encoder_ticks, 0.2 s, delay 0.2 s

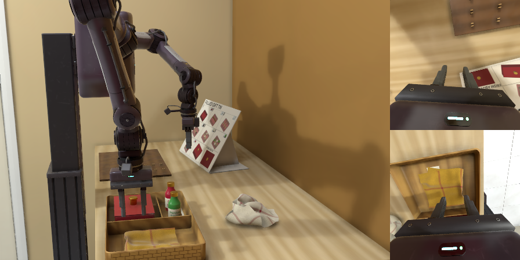R joints 31 115 -110 132 -12 -20 1, 88 -412 112, 2 0 -100, -100 9 -2, 44. L joints 91 51 -123 115 -60 -12 136, 374 218 137, 0 0 -100, 25 97 0, 39. Torso joints 849. Base. Camera 5 -1583 573, 21 96 -20, 98 -22 -1
2405,3358,792,3549,1911,1823,2057,44,3088,2626,644,3355,1370,1907,3594,39,849,0,0,2048

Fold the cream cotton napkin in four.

2469,3389,976,3607,1651,1850,2379,43,3088,2626,644,3356,1371,1907,3594,39,849,0,0,2048
